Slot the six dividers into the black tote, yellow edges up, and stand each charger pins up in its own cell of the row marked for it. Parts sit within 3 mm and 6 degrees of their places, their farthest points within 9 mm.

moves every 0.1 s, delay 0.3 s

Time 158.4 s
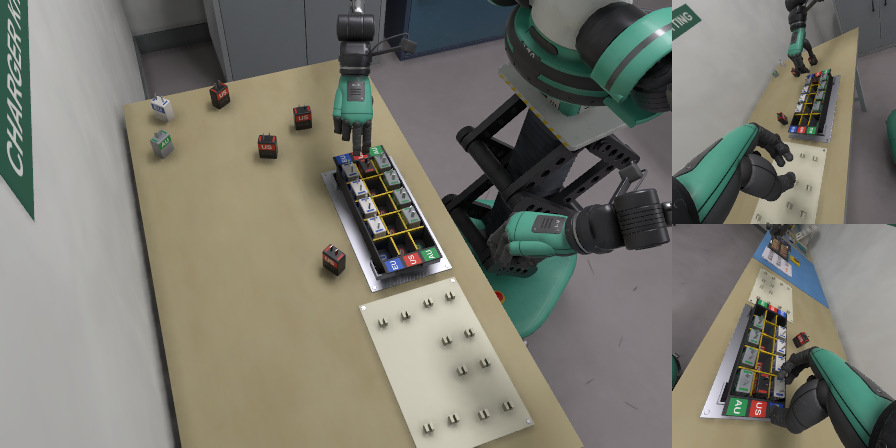C554 R515705458501600504493504400038t515520624i524573625m506573625r490540566l479539559e526654564 L573684370495600502588505453014t515467624i524439626m506439625r490459566l478461560e675637377

R484500519502518499500
R484502519502517499500
R484503519502517499500
R484504520503518499500
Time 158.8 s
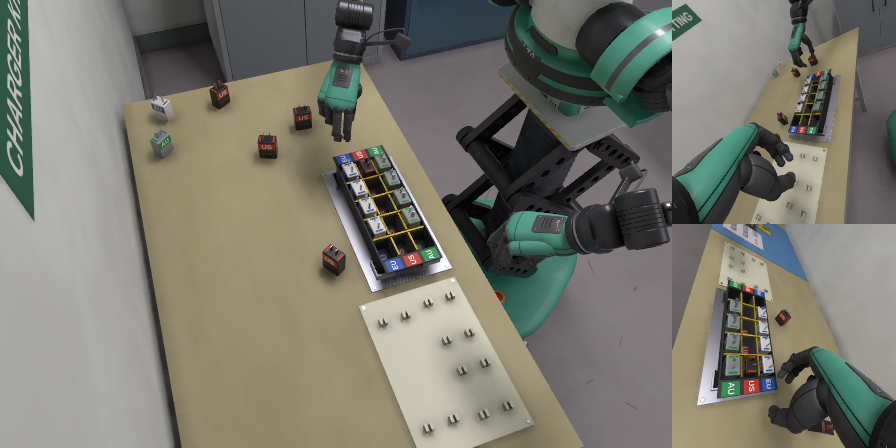C554 R509704466502600506470507405040t515519624i524574626m506575626r490540566l479539560e528651571 L573684370495600502588505453014t515467624i524439626m506439625r490459566l478461560e675636377

R484504519503518499500
R483503519502518499500
R484504520502517499500
R484504520502517499500e503497505
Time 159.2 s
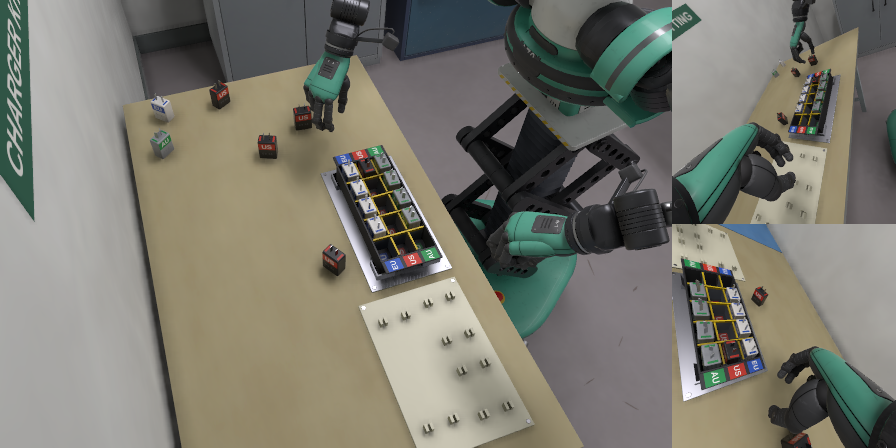C554 R501705475507599508444511418040t515519624i524574626m506575626r490540567l479539560e530651575 L573684370495600502588505453014t515467624i524439626m506439625r490459566l478461560e675637377

R484504520502518498500
R484503519502518498500
R484504519502518498500
R485504519501517498500
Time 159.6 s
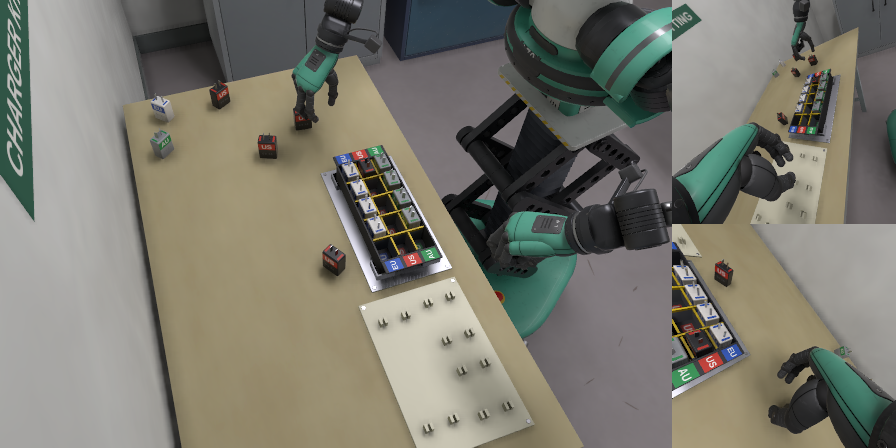C554 R494707484511599509424514436040t515519624i524574626m506575626r490540567l479539560e532651578 L573684370495600502588505453014t515467624i524439626m506439625r490459566l478461560e675637377

R486503518501517498500
R487503515501518498500
R489503513501517499500
R491502512501513499500
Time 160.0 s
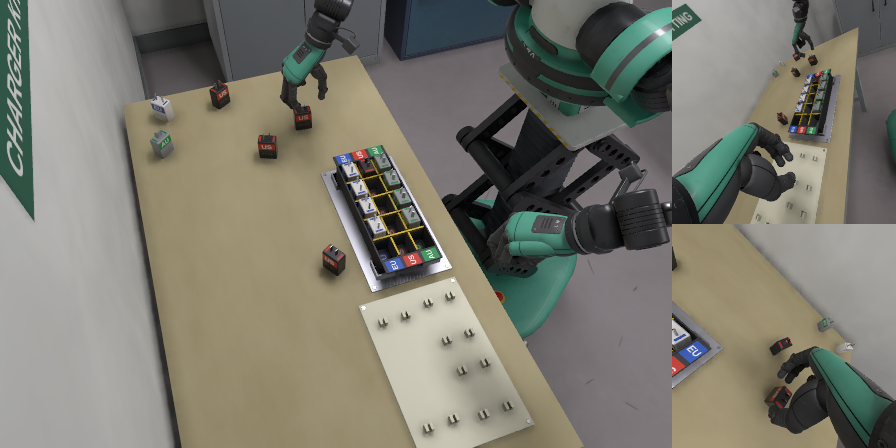C554 R488708491516598507412517456040t515519624i524574626m506575626r490540567l479539560e533651579 L573684370495600502588505453014t515467624i524439626m506439625r490459566l478461560e675637377

R493501510501509499500
R495501506
hold
R500500500500500500500
